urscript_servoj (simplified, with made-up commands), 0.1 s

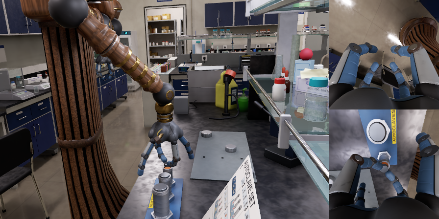R joints 93 99 -136 122 70 -47 -85, 349 -567 108, 0 0 -100, -46 89 0, 18, tips 0 -19 164, 116 0 177, 0 19 164, -115 0 177. L joints -8 -57 96 132 68 -115 108, -56 635 284, 0 0 -100, 90 -43 0, 60, tips 0 40 179, 39 0 178, 0 -39 178, -39 0 178. Torso joints 515. Base. Camera 307 -1538 606, 4 96 -27, 100 -6 -4
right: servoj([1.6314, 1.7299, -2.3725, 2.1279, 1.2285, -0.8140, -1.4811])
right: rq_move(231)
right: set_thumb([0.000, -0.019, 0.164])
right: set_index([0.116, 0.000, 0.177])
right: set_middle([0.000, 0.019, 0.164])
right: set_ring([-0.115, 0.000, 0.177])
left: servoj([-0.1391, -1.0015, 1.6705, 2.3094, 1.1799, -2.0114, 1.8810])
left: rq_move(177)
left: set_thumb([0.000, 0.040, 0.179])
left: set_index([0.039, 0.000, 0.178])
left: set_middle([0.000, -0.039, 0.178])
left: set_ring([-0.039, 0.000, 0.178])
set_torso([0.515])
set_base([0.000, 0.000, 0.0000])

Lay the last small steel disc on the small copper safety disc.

right: servoj([1.6295, 1.7247, -2.3749, 2.1230, 1.2252, -0.8136, -1.4807])
right: rq_move(250)
right: set_thumb([0.000, -0.006, 0.153])
right: set_middle([0.000, -0.001, 0.148])
right: set_ring([-0.116, 0.000, 0.177])
left: set_thumb([0.000, 0.040, 0.178])
left: set_index([0.040, 0.000, 0.179])
left: set_middle([0.000, -0.040, 0.179])
left: set_ring([-0.040, 0.000, 0.179])
set_base([0.000, 0.000, 0.0001])
